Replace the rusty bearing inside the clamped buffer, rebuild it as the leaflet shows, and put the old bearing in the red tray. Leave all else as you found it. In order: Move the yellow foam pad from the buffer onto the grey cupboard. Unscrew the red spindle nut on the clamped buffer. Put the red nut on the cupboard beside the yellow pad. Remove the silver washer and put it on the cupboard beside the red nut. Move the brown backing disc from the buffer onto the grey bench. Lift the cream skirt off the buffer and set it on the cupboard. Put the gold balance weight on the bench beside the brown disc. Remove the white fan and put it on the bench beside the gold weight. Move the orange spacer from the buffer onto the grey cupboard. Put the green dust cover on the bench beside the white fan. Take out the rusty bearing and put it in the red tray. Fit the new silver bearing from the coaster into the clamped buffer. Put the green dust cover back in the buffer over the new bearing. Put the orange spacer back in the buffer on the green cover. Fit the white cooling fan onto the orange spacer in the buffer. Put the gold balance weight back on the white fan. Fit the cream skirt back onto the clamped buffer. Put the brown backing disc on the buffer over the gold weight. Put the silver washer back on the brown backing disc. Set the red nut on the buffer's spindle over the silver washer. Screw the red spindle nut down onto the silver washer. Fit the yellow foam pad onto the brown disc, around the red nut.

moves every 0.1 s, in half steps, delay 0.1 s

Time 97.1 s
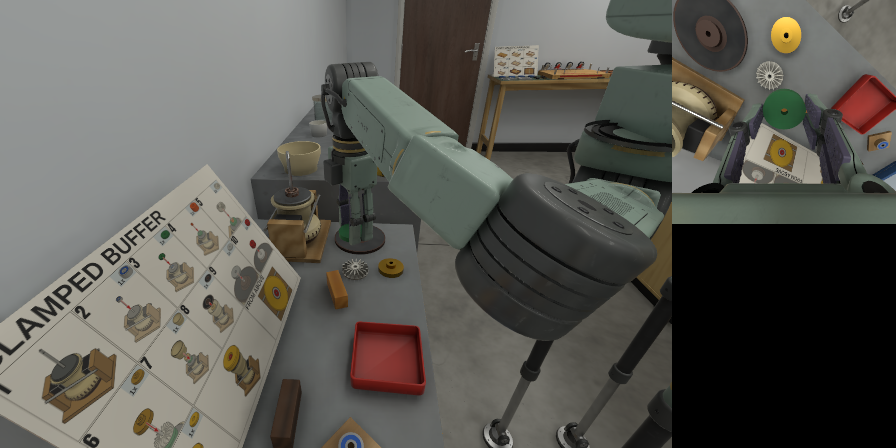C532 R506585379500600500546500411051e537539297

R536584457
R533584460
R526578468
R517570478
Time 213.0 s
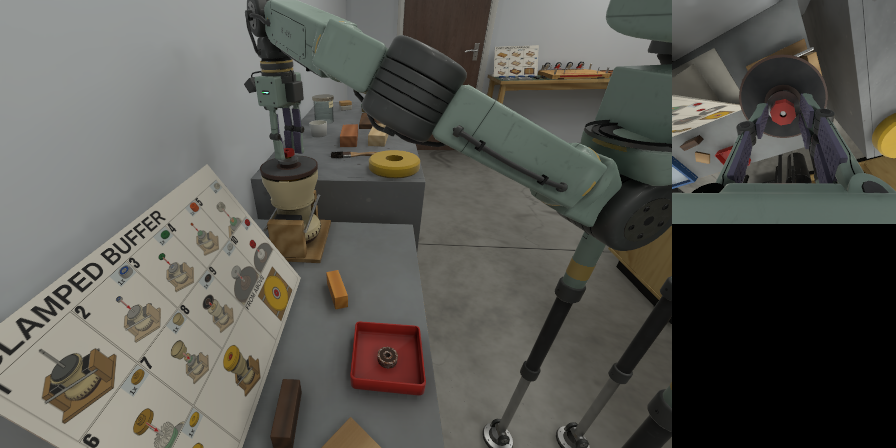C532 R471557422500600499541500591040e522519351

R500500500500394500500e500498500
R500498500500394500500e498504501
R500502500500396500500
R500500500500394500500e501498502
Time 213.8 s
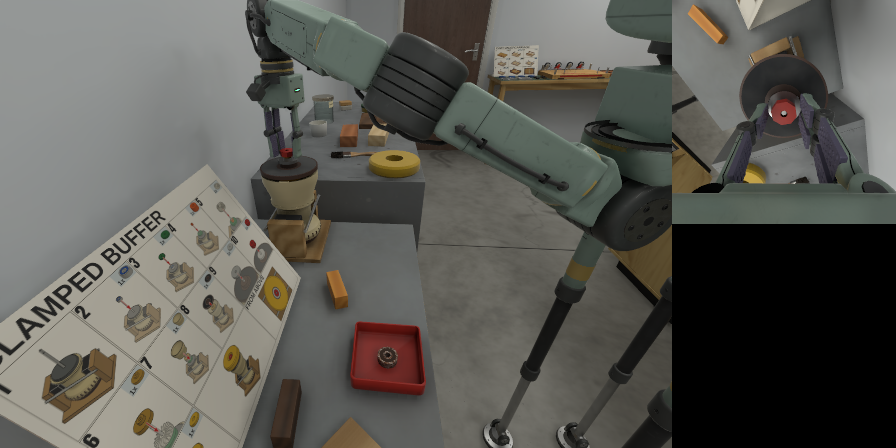C532 R471557422500600499408500540040e523518351

R500500500500400500500
R500498500500436500500
hold
R500500500500498500500
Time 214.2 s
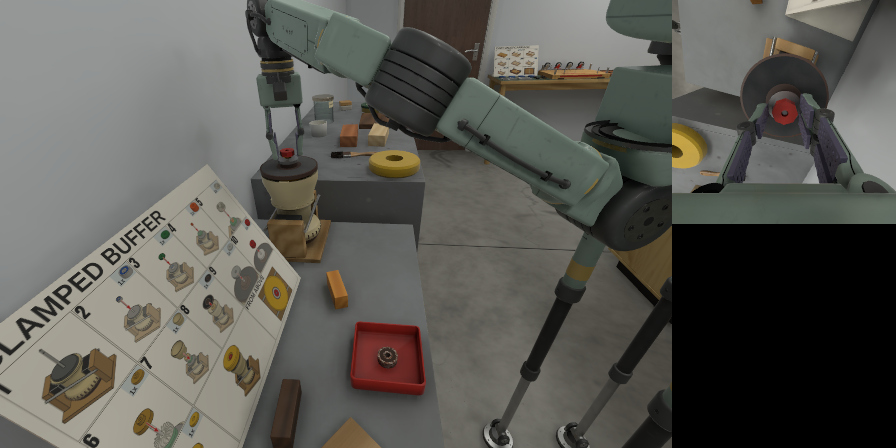C532 R471557422500600499401500483040e523517352

hold
R500500500500500500460
hold
hold
hold
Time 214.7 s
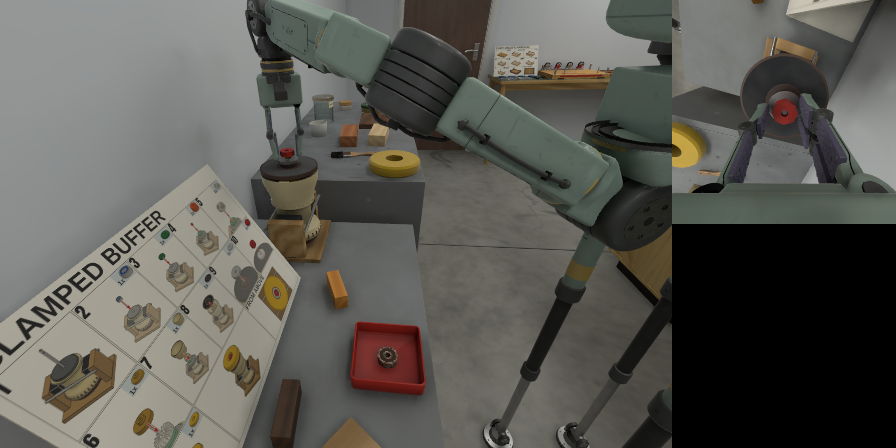C532 R471557422500600499401500483032e523517352

hold
hold
hold
hold
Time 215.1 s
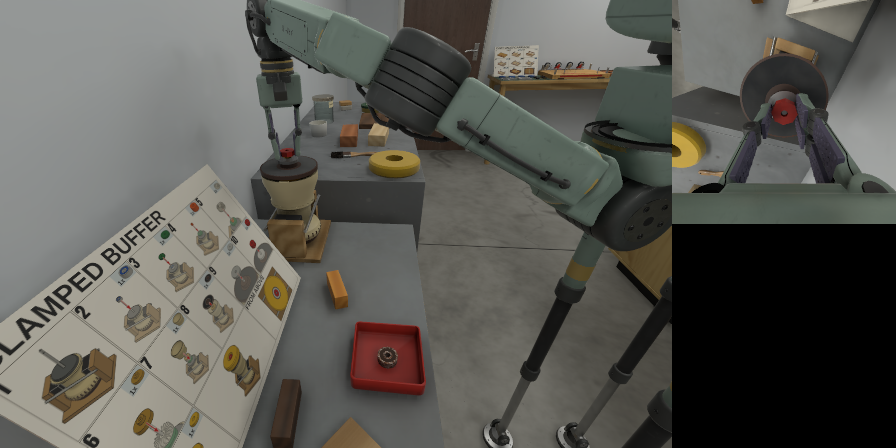C532 R471557422500600499401500483030e523517352

R500500500500506500500
R500500500500544500500e492514497
R500500500500584500500
R500500500500600500500
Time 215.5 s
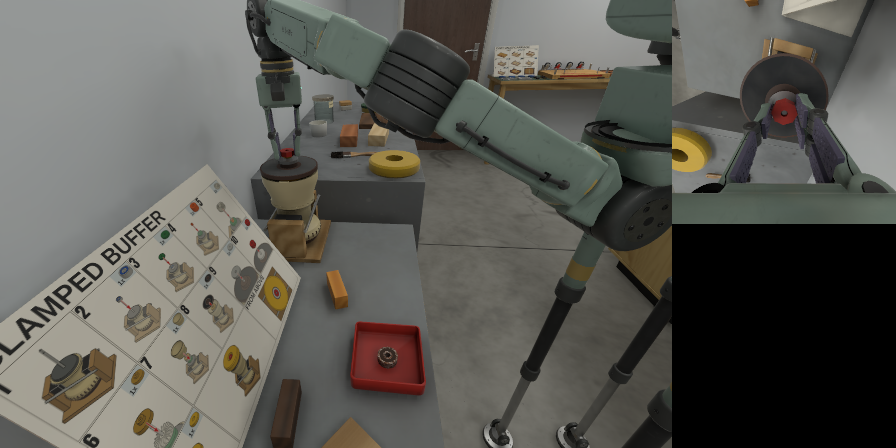C532 R471557422500600499400500498029e523519351

R500500500500606500500
R500500500500606500500
R500500500500606500500
R500500500500606500500
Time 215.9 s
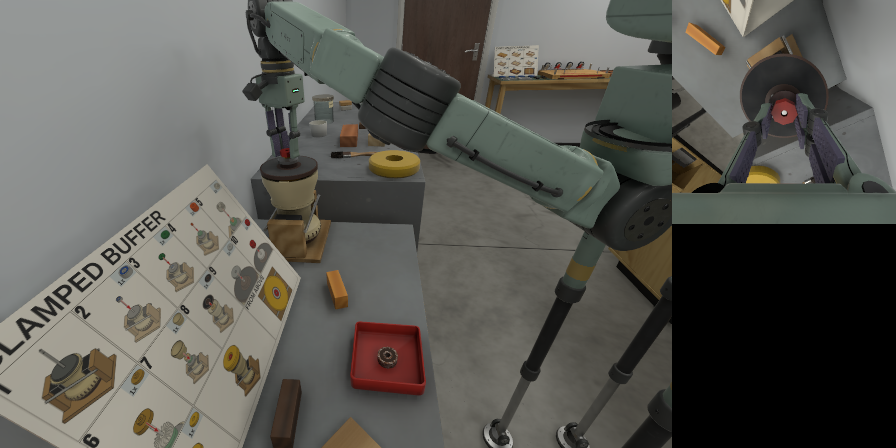C532 R471558422500600499427500568029e521522351

R498500501500604500500
R499500503499606498500
R499500503499606498500
R499500503500606500500
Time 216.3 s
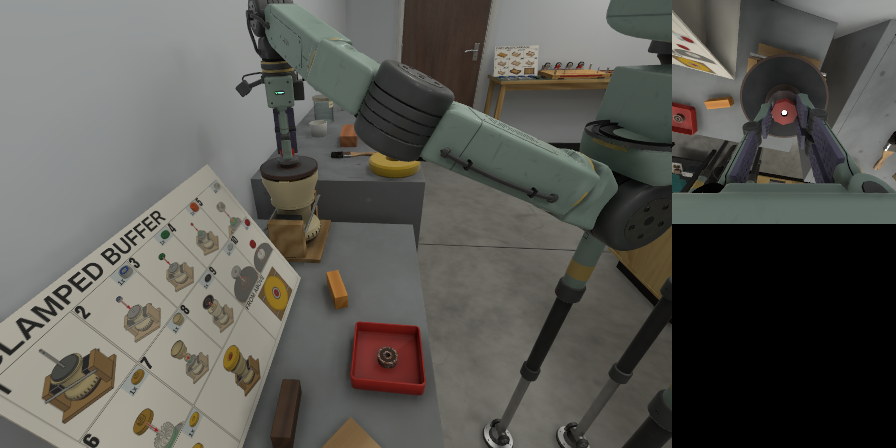C532 R471558422500600500497500600029e519525351

R499500503500604500500
R499500503500608500500
R501500502500606500500
R502500504500606500500
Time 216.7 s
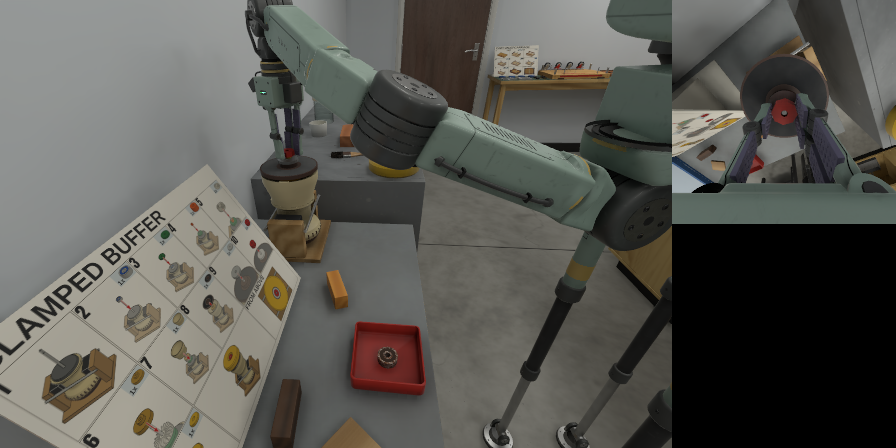C532 R471558421500600500570500571029e518528351

R502500504500606500500
R502500504500606500500
R502500504500606500500
R502500504499608498500e504494500
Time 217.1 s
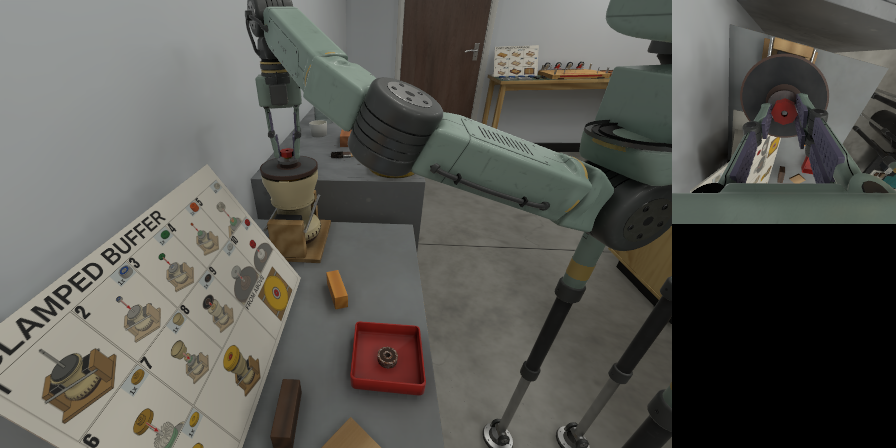C532 R471558421500600500600500501029e517530352

R502500504499608498500
R503500503500608500500
R503500503500606500500
R503500501499606498500e501498502
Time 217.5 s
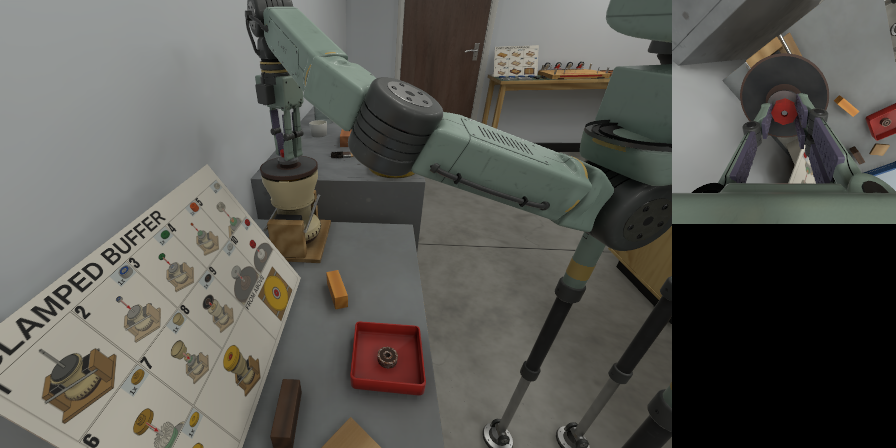C532 R471558422499600500569500428029e517530352

R503500501499606498500e504490500
R503500501499606498500
R503500501499608498500
R503500501499608498500
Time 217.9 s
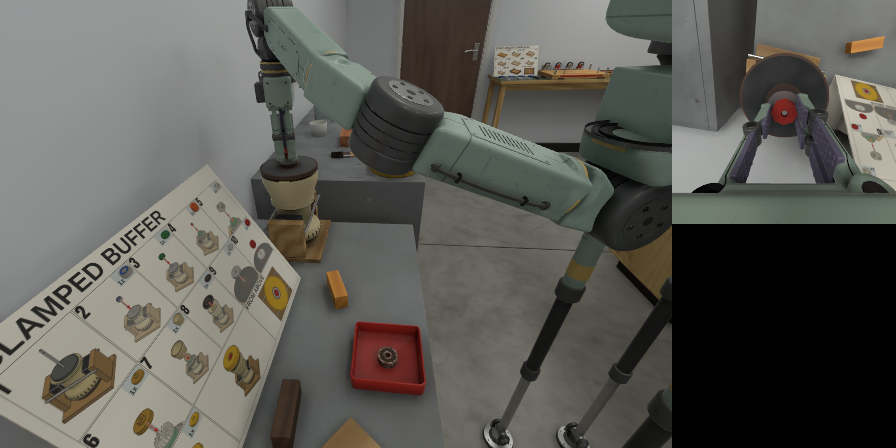C532 R471558422500600500498500400029e518529352

R503500501497600499500
R503500501498562501500
hold
R502500499500504500500
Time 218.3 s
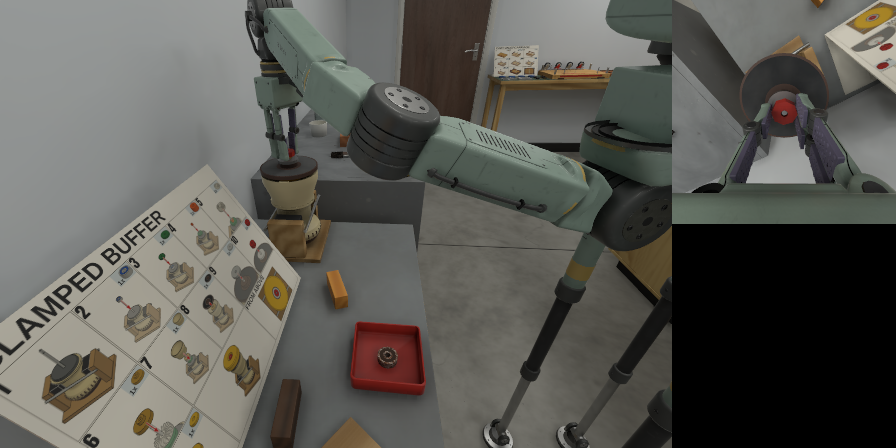C532 R471558422500600500436500423029e517531352

hold
hold
R502500499497500499510
hold
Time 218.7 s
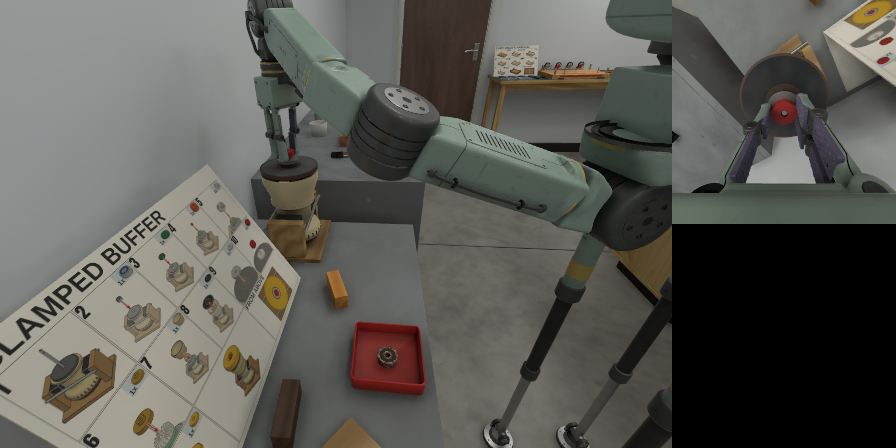C532 R471558422500600500435500424029e517531352

R502500499500498500500
R500500500
R500500500500492500500
R500500500500454500500
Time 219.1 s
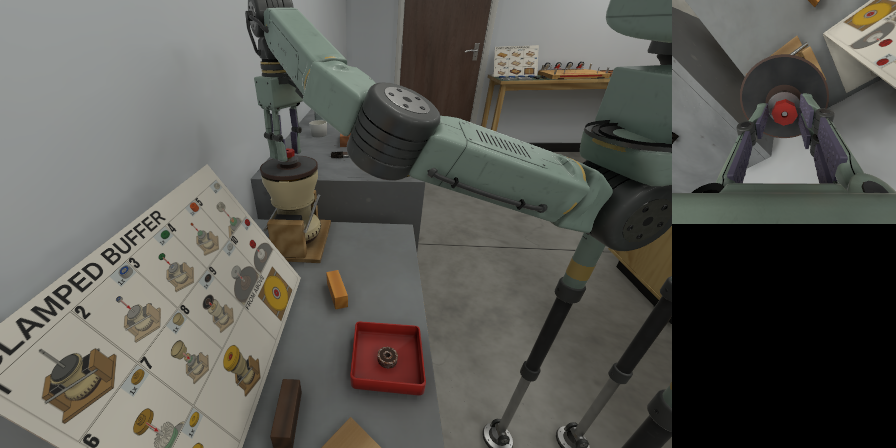C532 R471558422500600500435500424040e517531352

R500500500500412500500
R500500500500394500500
R500500500500392500500
R500500500500390500500
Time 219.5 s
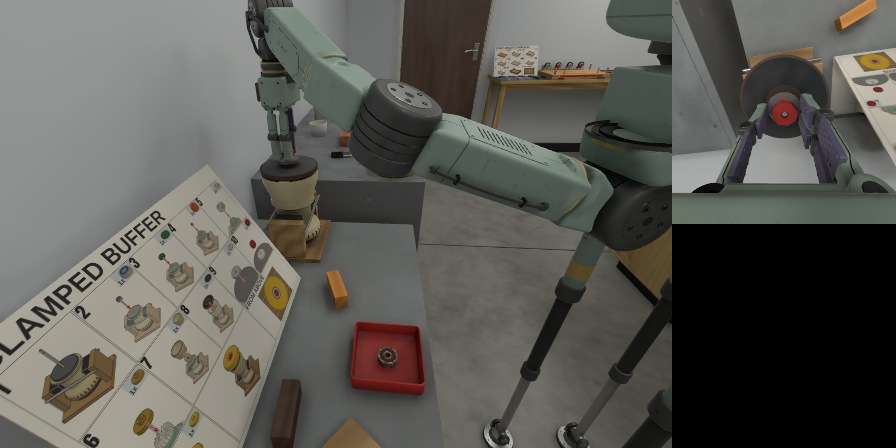C532 R471558422500600500483500401040e517530352

R500500500500390500500
R498500501500388500500
R500500500500390500500
R500500500501390502500
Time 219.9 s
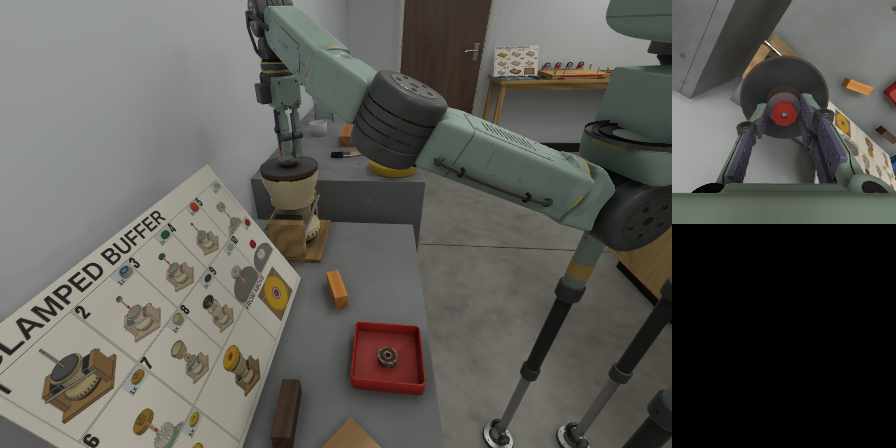C532 R471558422500600500561499421040e519527352

R499500498501390502500
R500500500500392500500
R500500500500390500500
R500500500500390500500
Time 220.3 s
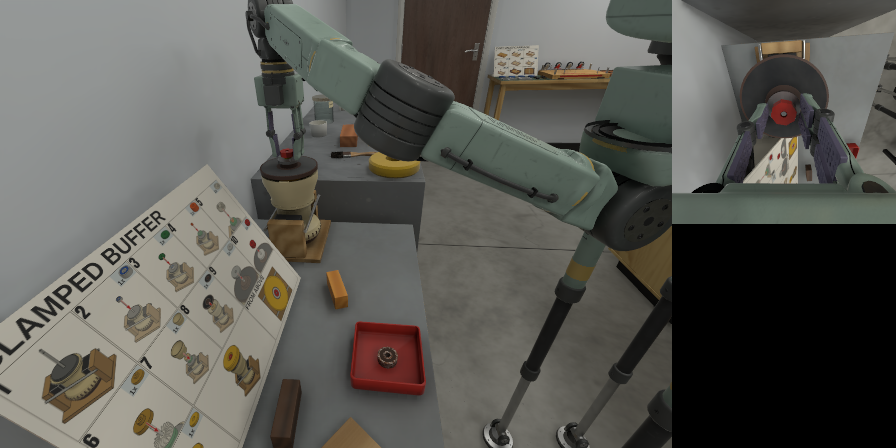C532 R471558422500600500600500491040e520524351

R500498500500390500500
R500500500500390500500
R500500500500392500500
R500500500501392502500
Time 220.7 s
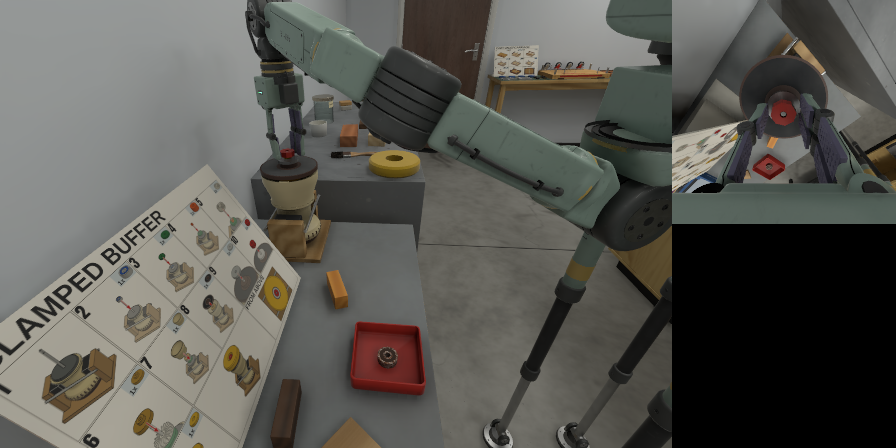C532 R471558422500600499574500568040e521521351

R500500500501390502500e504492498
R500498500500390500500e498500501
R500500500500392500500
R500500500500392500500e498504501
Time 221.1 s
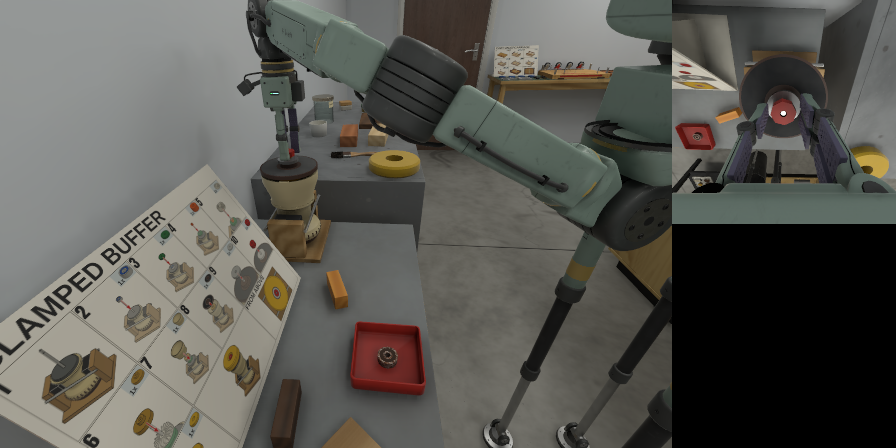C532 R471558422500600500500500600040e522519351

R502500499500400500500
R500502500500438500500
R500500500500476500500
hold
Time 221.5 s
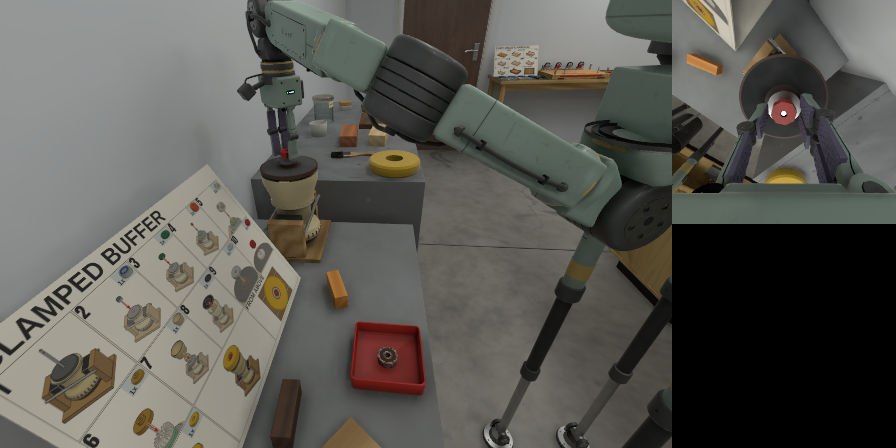C532 R471558422500600499438500578040e523519351

R500500500
R500500500500500500460
hold
hold
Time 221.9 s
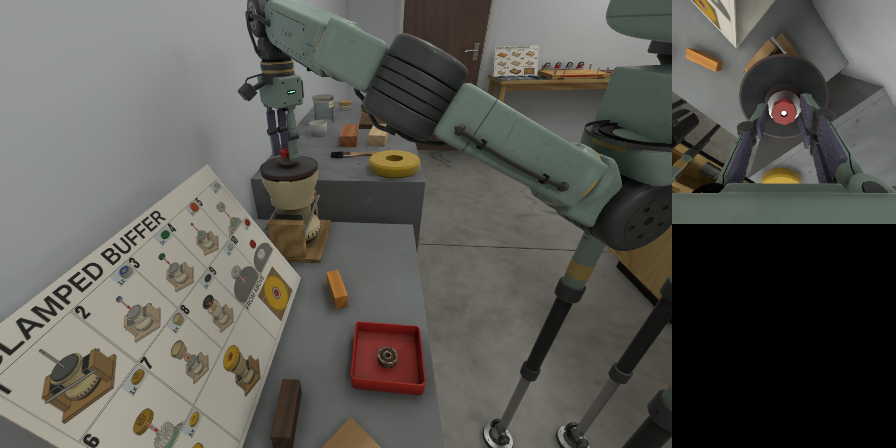C532 R471558422500600500436500577037e523519351

hold
hold
hold
hold
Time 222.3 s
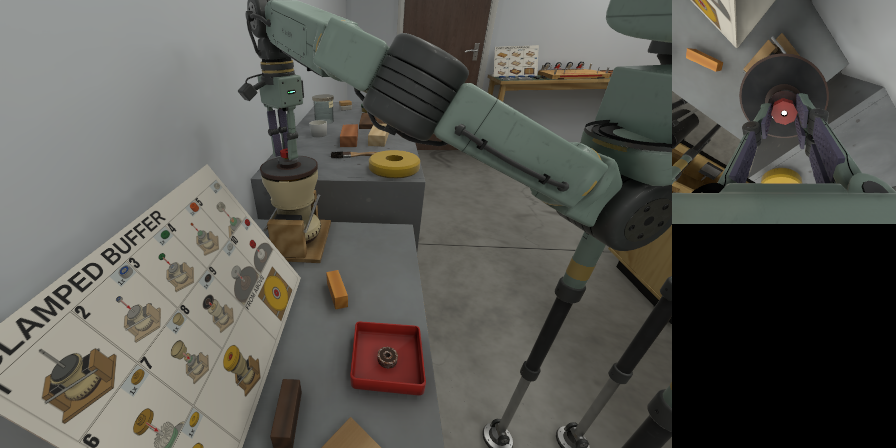C532 R471558422500600499436500577030e523519351

hold
R498500501500508500500
R498500501500542500500
R498500501500580500500
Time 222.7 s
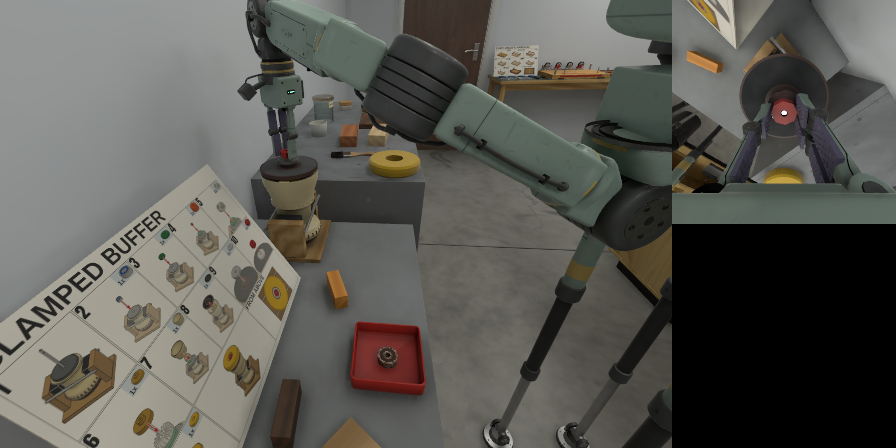C532 R471558422500600499441501581030e523519351

R498500501500598500500
R498500501500602500500
R499500503500604500500
R499500503500600500500
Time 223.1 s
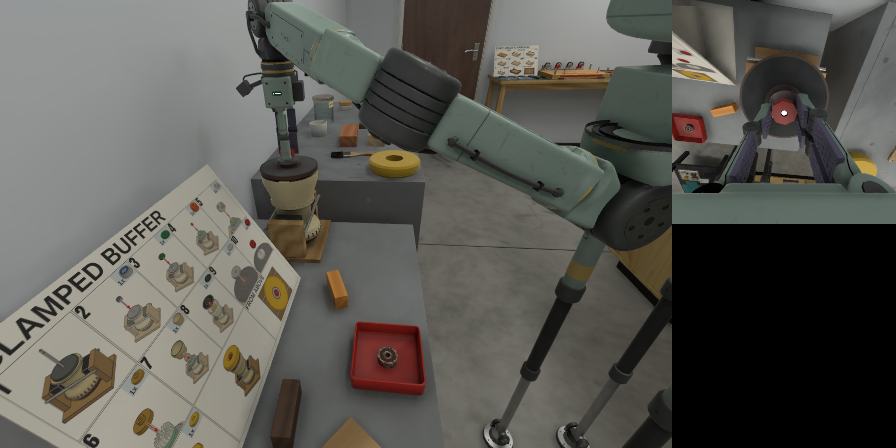C532 R471558422500600499509501600030e521522351

R499500503500602500500
R499500503500604500500
R499500503500602500500
R499500503500604500500
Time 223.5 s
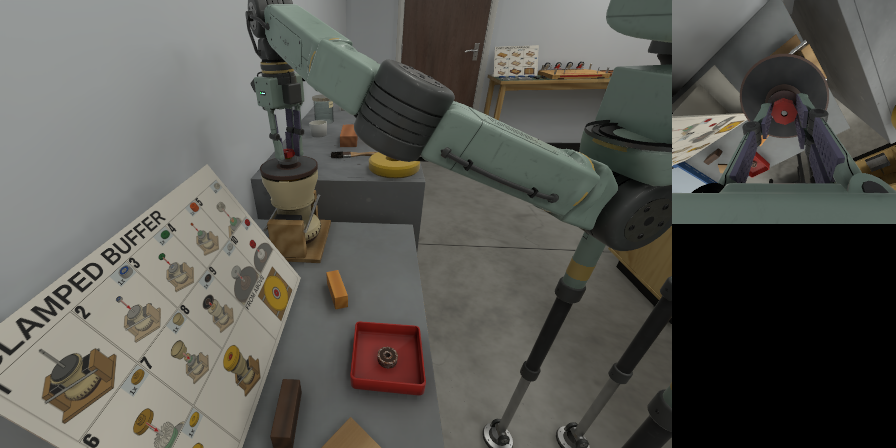C532 R471558421500600500575500566030e520525351

R500500504500602500500
R502500504499602498500
R502500504500602500500
R502500504500602500500
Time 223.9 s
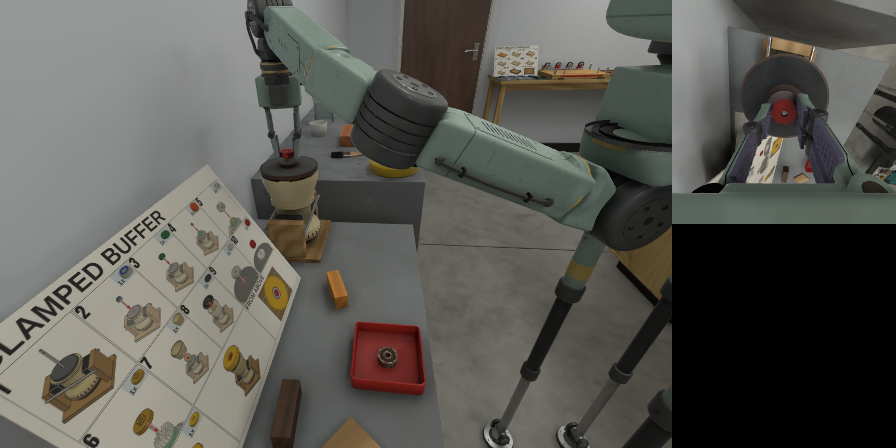C532 R471558421500600499600500496030e518527351

R502500504499602498500
R502500504501602497500
R503500503501602497500
R503500503499600498500e501498502
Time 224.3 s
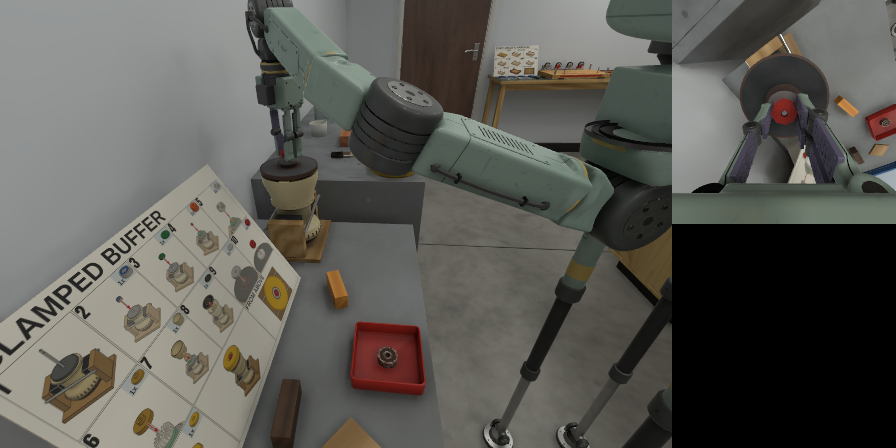C532 R471558422500600500563500423030e517530352

R503500503499586498500
R503500501499568498500
R503500501499548498500
R503500501499534498500
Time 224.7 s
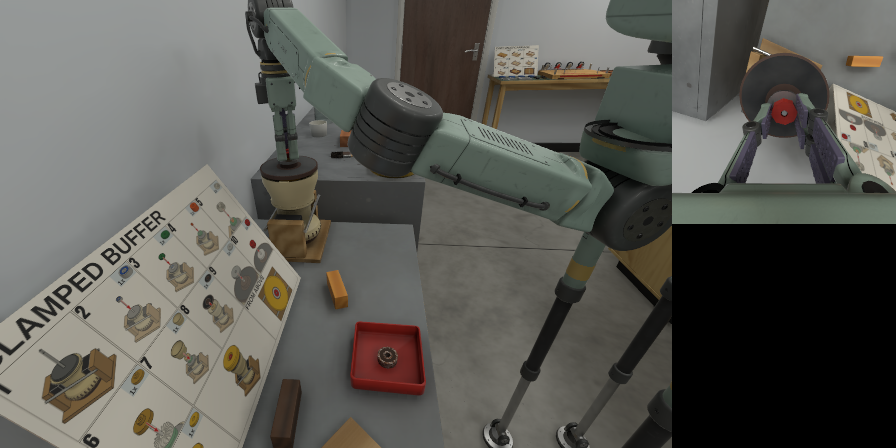C532 R471558422499600500521500402030e517530352

R503500501499520498500
hold
hold
R503500501500520500500
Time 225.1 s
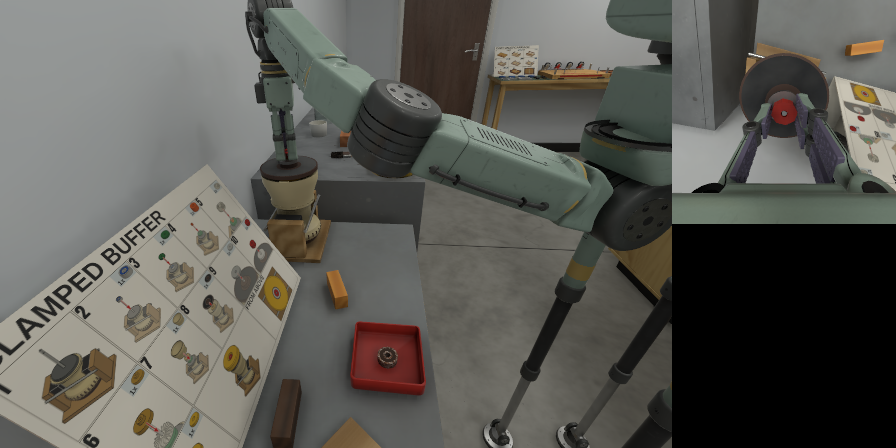C532 R471558422500600499510499401030e517530352

R503500501500532500500
R503500501500524500500
R501500502502512499500
R500498500502506499500
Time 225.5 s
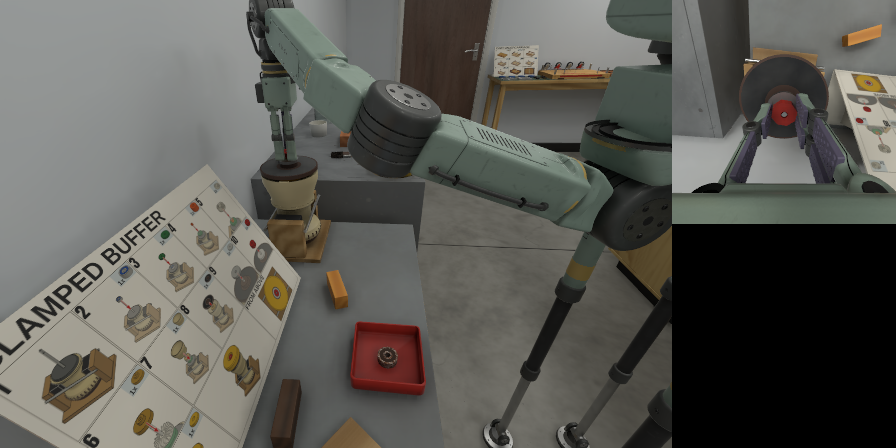C532 R471558422500600499497499400030e517530352

hold
R500500500502504499514
hold
hold
R500498500
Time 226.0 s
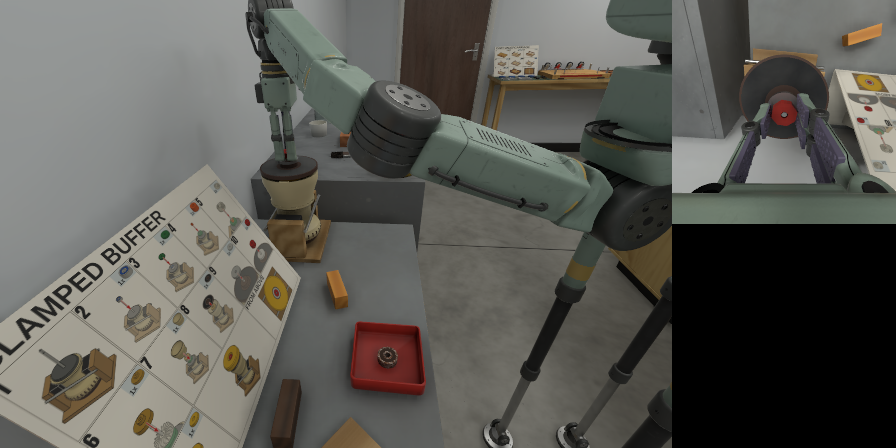C532 R471558422500600499495499400035e517531352

hold
R500500500
hold
hold
R500480500
